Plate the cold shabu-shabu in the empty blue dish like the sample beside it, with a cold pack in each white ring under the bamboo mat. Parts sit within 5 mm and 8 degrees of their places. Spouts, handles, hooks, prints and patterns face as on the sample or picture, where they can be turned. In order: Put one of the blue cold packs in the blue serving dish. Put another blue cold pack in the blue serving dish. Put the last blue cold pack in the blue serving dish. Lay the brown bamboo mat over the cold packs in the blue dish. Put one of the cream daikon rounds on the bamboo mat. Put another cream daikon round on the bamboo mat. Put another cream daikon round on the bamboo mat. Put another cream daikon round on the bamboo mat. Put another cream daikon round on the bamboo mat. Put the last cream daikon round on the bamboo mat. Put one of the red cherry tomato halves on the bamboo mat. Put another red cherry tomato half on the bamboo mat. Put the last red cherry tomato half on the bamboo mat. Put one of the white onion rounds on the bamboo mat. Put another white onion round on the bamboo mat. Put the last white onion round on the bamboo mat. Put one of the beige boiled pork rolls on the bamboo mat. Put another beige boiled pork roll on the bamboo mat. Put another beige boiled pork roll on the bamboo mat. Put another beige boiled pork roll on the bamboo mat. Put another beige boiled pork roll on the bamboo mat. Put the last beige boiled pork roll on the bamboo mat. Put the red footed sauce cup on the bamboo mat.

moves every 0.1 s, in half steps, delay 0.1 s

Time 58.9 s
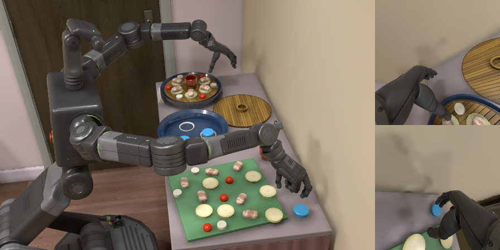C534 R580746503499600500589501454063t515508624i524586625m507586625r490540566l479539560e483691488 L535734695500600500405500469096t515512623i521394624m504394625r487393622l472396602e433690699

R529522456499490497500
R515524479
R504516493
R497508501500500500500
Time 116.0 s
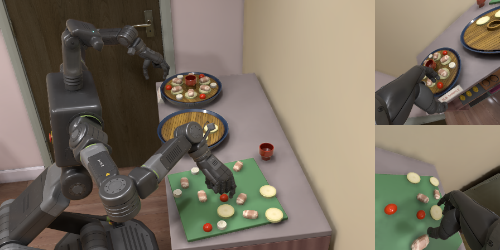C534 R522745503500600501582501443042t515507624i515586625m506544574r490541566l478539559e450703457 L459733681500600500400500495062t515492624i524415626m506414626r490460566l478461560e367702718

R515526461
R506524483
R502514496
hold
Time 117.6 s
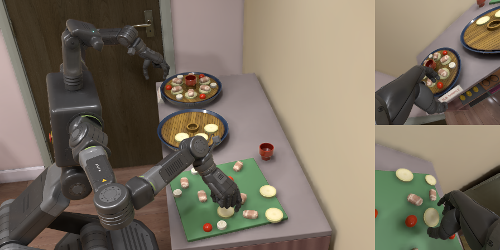C534 R524750498500600500582500443042t515507624i515586625m506544574r490541566l478539559e447705456 L459733682500600500400500495062t515492624i524415626m506414626r490460566l478461560e367702718

R500508500
R500518500
R498524499
R498522499
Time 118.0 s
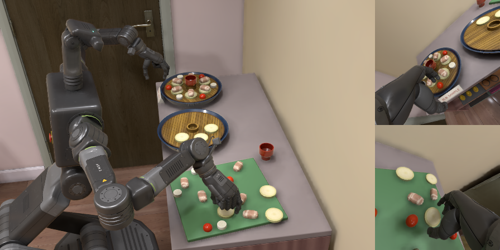C534 R524753497500600500582500443042t515507624i515586625m506544574r490541566l478539559e447706456 L459733682500600500400500495062t515492624i524415626m506414626r490460566l478461560e367702718

R500516500
R500510500
hold
hold
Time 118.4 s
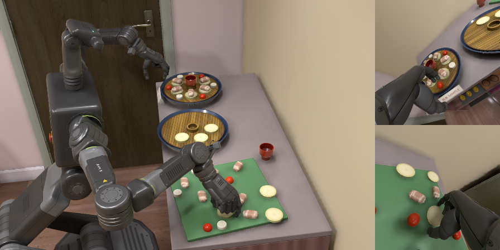C534 R524756497500600500582500443042t515507624i515586625m506544574r490541566l478539559e447706456 L459733682500600500400500495062t515492624i524415626m506414626r490460566l478461560e367702718

hold
Rt500506500i500494500
hold
Rt500506500i500494500
Rm500500499
Rm500500498r500500498l501500499
Rt500502500i500497500m500500497l501500498
Rt500502500r500500497
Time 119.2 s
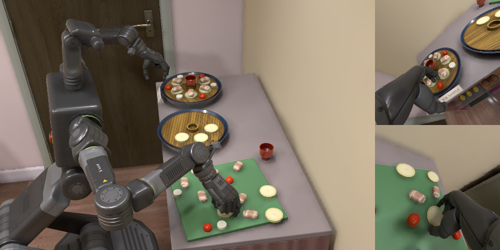C534 R524756497500600500582500443034t515513624i515581625m506544572r490541564l479539558e447706456 L459733682500600500400500495062t515492624i524415626m506414626r490460566l478461560e367702718

Rt500503500m500500498
R500492500i500497500
R499478502l500500499
R499468502
R500466500i501497500
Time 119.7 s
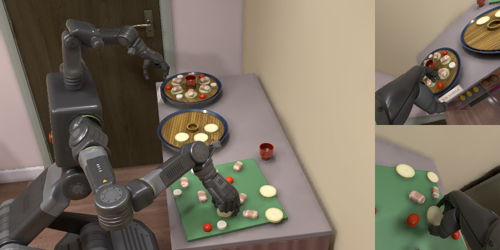C534 R524753497500600501582500443033t515513624i515580625m506544571r490540563l479539557e447706456 L459733682500600500400500495062t515492624i524415626m506414626r490460566l478461560e367702718

R500476500
R500488500
hold
Ri500497500
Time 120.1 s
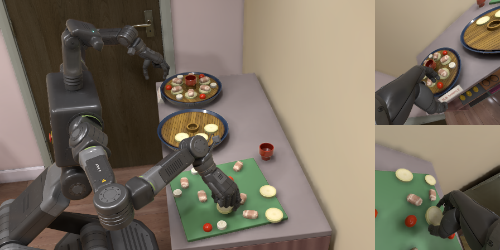C534 R524749497500600500582500443033t515513624i515580625m506544571r490540563l479539556e447706456 L459733682500600500400500495062t515492624i524415626m506414626r490460566l478461560e367702718

hold
hold
Rt500503500
R498490504
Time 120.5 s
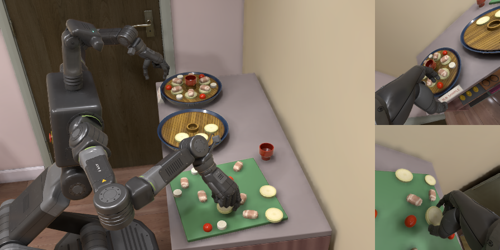C534 R524749497500600500582500443033t515513624i515579625m506544571r490540563l479539556e447706456 L459733682500600500400500495062t515492624i524415626m506414626r490460566l478461560e367702718

R497474510499498502500
R495464533500492500500i500497500
R488466565500484500500t500503500
R480476593500478500500
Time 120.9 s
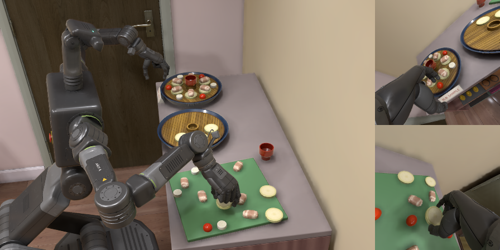C534 R524744502500600500584500446033t515514624i515579626m506544571r490540563l479539556e450703457 L459733681500600500400500495062t515492624i524415626m506414626r490460566l478461560e367702718

R476488606500474500500
R474496610500472500500
R471498611500470500500
R470498610502470501500
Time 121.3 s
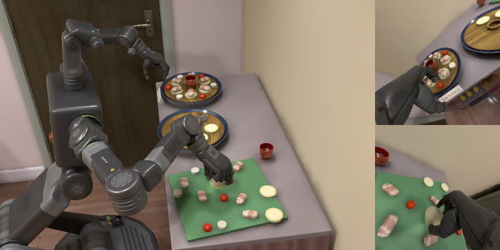C534 R519742524500600500593500463032t515514625i515579626m506544571r490540563l479539556e460695464 L459733682500600500400500495062t515492624i524415626m506414626r490460566l478461560e368702718

R466498608502472501500
R465498606500472500500l500500501e553458555
R462498608500470500500i500498500m500500501e554456563
R461498606502472501500r500500501e551460568
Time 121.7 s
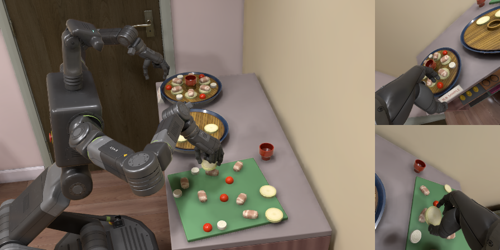C534 R512742547500600499599500483032t515514625i515579626m506544571r490540563l479539557e472686476 L459734682500600500400500495062t515492624i524415626m506414626r490460566l478461560e368702718

R457498604502472501500e548462573
R456498601500472500500
R454498600502472501500
R452498601502472501500
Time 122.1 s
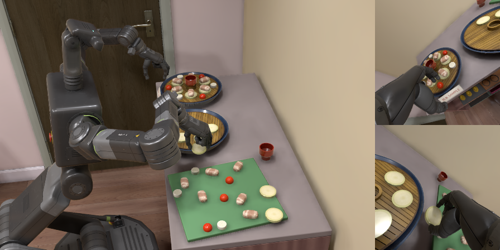C534 R502742569500600499600500504032t515514625i515580626m506544571r490540564l478539557e482679492 L459734682500600500400500495062t515492624i524415626m506414626r490460566l478461560e368702718

R450498600502470501500
R446498598502470501500e527478594
R445498596502472501500e520476595
R445502593501472498500
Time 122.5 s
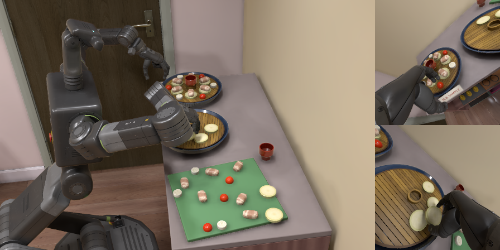C534 R493742588499600500597501522032t515514625i515580626m506544571r490540564l478539557e487676507 L459734682500600500400500495062t515492624i524415626m506414626r490460566l478461560e368702718

R446512585501474498500
R455524567502480501500
R473534540502488501500
R487532516502494501500
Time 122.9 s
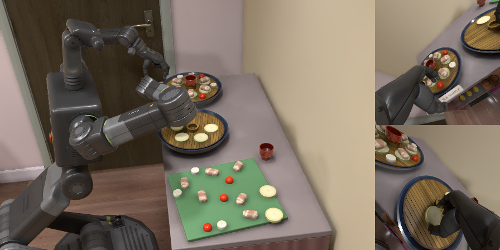C534 R482745606500600499592500540032t515514625i515580626m506544571r490540564l478539557e491675526 L459734682500600500400500495062t515492624i524415626m506414626r490460566l478461560e368702718

R495522502
R496510498
R499502497
Ri500497500r500500499
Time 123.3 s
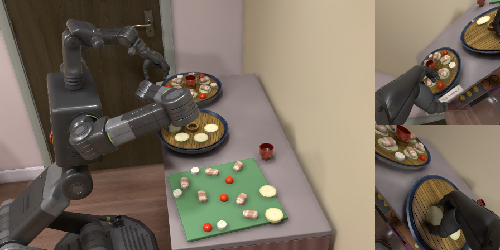C534 R481751609499600500591500542032t515514625i515580626m506544571r490540564l478539557e492678530 L459734682500600500400500495062t515492624i524415626m506414626r490460566l478461560e368702718

Rm500500499
hold
Rl501500499
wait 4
R500498496
R498498495
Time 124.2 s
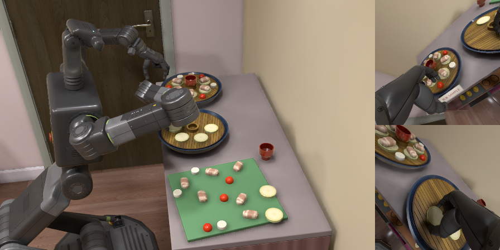C534 R481751609499600500591501542033t515514625i515580626m506544571r490540563l479539556e492678530 L459734682500600500400500495062t515492624i524415626m506414626r490460566l478461560e368702718

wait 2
Rl500500501
hold
Rt500502500i500498500m500500501r500500501
Rt500499500i500501500m500500502r500500502l500500501
Rt500495500i500505500m500500503l500500502
Rt500494500i500506500m500500503r500500502
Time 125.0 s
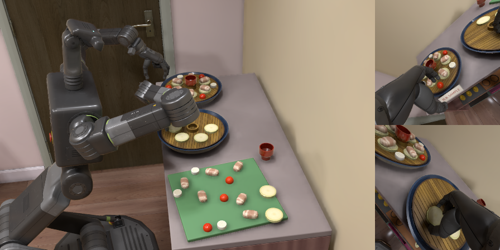C534 R481751608499600500591500542035t515512625i515582626m506544572r490540564l479539558e492678530 L459734682500600500400500495062t515492624i524415626m506414626r490460566l478461560e368702718

Rr500500502
hold
R502490496
R504476491500502500500
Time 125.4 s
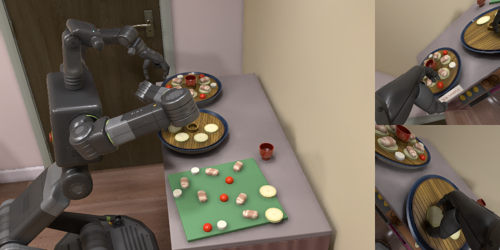C534 R481751608499600500591501542042t514508625i515586626m506544574r490540566l479539559e492678530 L459734682500600500400500495062t515492624i524415626m506414626r490460566l478461560e368702718

R519464476500510500500
R539460453500520500500
R558466433500528500500e484482429
R566478421500534500500e483490427
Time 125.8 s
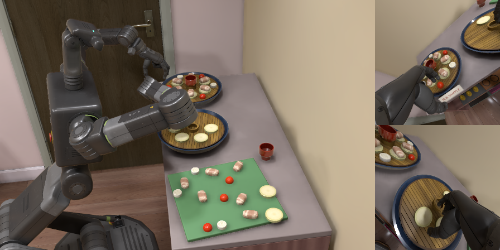C534 R488743600499600500595501530042t514508625i515586626m506544574r490540566l479539559e490674519 L459734682500600500400500495062t515492624i524415626m506414626r490460566l478461560e368702718

R570488419500536500500e487506428
R571496417498536499500e487514431
R570498419498536499500e487516437
R573500416498536499500e484516438
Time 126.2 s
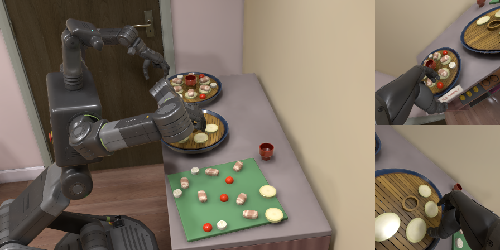C534 R503742583499600500600501504042t514508625i515586626m506544574r490540566l479539559e487677504 L459734682500600500400500495062t515492624i524415626m506414626r490460566l478461560e367702718

R572498418501536498500e482514446
R571498417501536498500
R568498418498536499500
R571498417498536499500
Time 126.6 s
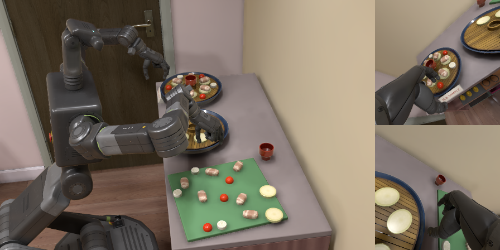C534 R517742568499600501598501482042t514508625i515586626m506544574r490540566l479539559e484679495 L459734682500600500400500495062t515492624i524415626m506414626r490460566l478461560e367702718

R570498419500536500500
R571498417500536500500
R570498419498536499500e491506482
R570498419499536497500
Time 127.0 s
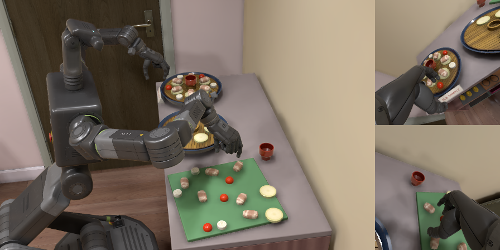C534 R534742548499600500588501453042t514508625i515586626m506544574r490540566l479539559e481683488 L459734682500600500400500495062t515492624i524415626m506414626r490460566l478461560e367702718

R571498421499536497500
R572500418498536499500
R570502419500536500500
R567506419500536500500
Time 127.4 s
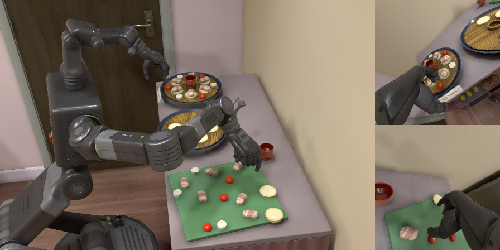C534 R549742532499600500573501432042t514508625i515586626m506544574r490540566l479539559e481685487 L459734682500600500400500495062t515492624i524415626m506414626r490460566l478461560e367702718

R562514426498532499500
R553526439499526497500
R536530460499518497500
R517528479e509508509
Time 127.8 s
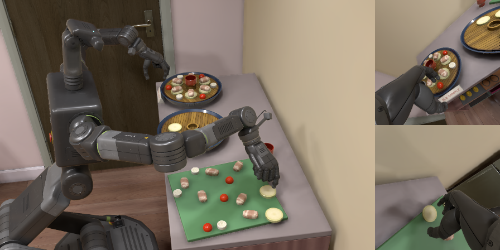C534 R561747519499600500559501419042t514508625i515586626m506544574r490540566l479539559e484689490 L459734682500600500400500495062t515492624i524415626m506414626r490460566l478461560e367702718

R504518493498504499500e504502506
R498506499
R498500499
hold
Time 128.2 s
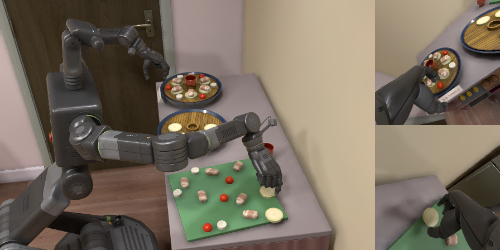C534 R561750518499600500557500418042t514508625i515586626m506544574r490540566l479539559e484689491 L459734682500600500400500495062t515492624i524415626m506414626r490460566l478461560e367702718

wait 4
R497498501
hold
hold
hold
R497506501
R497516501
R498524499
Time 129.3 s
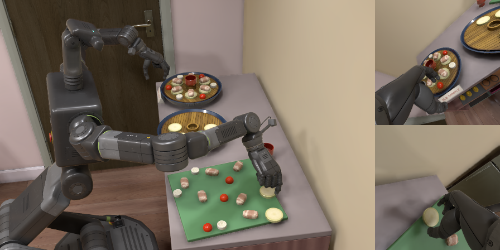C534 R561751518499600500557500418042t514508625i515586626m506544574r490540566l479539559e485689491 L459734682500600500400500495062t515492624i524415626m506414626r490460566l478461560e367702718

R500522500
R498514499
R498508499
hold
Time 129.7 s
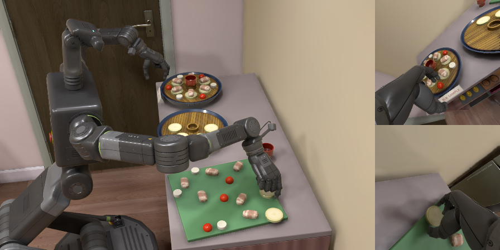C534 R561756518499600500557500418042t514508625i515586626m506544574r490540566l479539559e485691491 L459734682500600500400500495062t515492624i524415626m506414626r490460566l478461560e367702718

hold
hold
R498500499
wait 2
Rt501504500i501497500
R498500499
Rt500505500
Ri500497500
Rt500503500i500496500
Rt500503500
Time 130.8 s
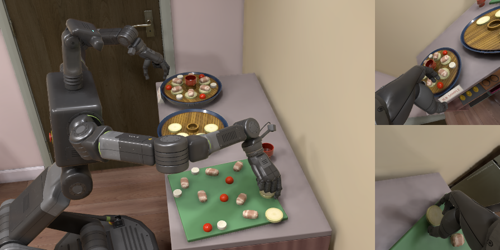C534 R561756518500600500557500418037t515512625i515584626m506544574r490540566l479539559e485692491 L459734682500600500400500495062t515492624i524415626m506414626r490460566l478461560e367702718

Rt500503500i500496500
Rt500499500i500499500
Rt500502500i500497500m500500499r500500499
Rm500500498r500500498l500500498
Rm500500497r500500497
hold
R498492499
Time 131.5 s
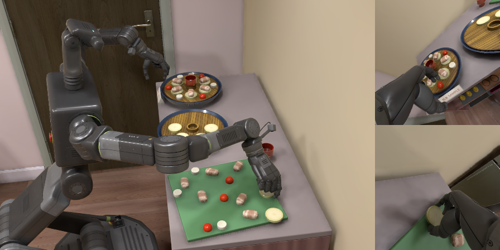C534 R561756518500600500557500418035t515513625i515582626m506544572r490540563l478539557e485692491 L459734682500600500400500495062t515492624i524415626m506414626r490460566l478461560e367702718

R498478499
R498468499t500503500i500497500m500500499r500501499l501500499
R498468499
R498476499
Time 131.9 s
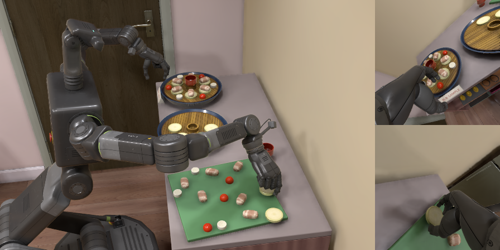C534 R561751518499600500557500418034t515513625i515581626m506544571r490541563l479539557e485690491 L459734682500600500400500495062t515492624i524415626m506414626r490460566l478461560e367702718

R498486499
hold
hold
hold
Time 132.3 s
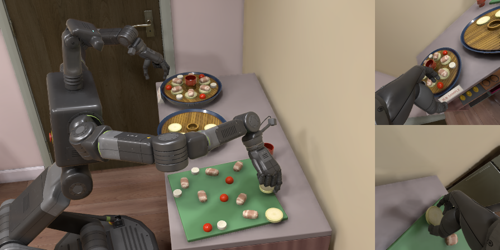C534 R561750518499600500557500418033t515513625i515581626m506544570r490541562l479539556e485689491 L459734682500600500400500495062t515492624i524415626m506414626r490460566l478461560e367702718

hold
R495484506501498498500
R489470517501494498500
R477462542500486500500
R463466569500480500500
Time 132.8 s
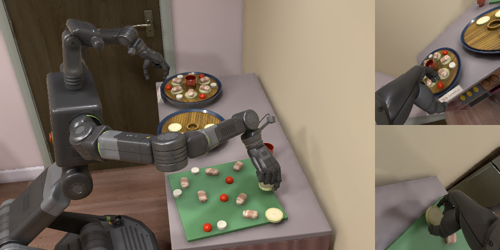C534 R560746521500600500560500420033t515514625i515581626m506544570r490541562l479539556e484687490 L459734682500600500400500495062t515492624i524415626m506414626r490460566l478461560e367702718

R455476589500476500500e502480514
R452486597500472500500e505480521
R450494596501472503500e508484524
R450496596502472501500e511488528
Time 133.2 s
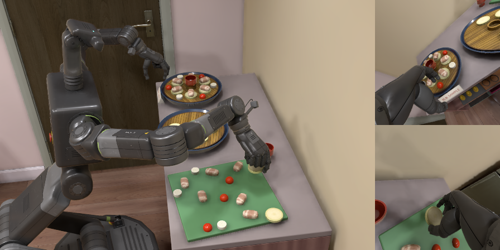C534 R551742539500600500573500432033t515514625i515581626m506544570r490541562l479539556e485684494 L459734682500600500400500495062t515492624i524415626m506414626r490460566l478461560e367702718

R450500596500472500500e513488533
R450500596500472500500e514490538
R450498596502472501500e514488543
R451496598502470501500
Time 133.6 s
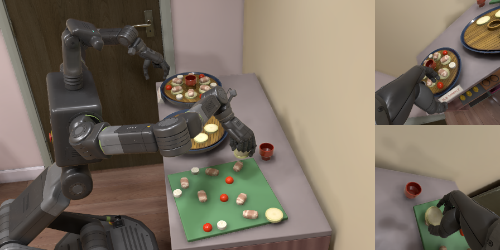C534 R541742560500600499586500448033t515514625i515581626m506544570r490541562l479539556e488681502 L459734682500600500400500495062t515492624i524415626m506414626r490460566l478461560e367702718

R451496598502470501500
R451500594500472500500
R451498594500472500500
R451498594502472501500
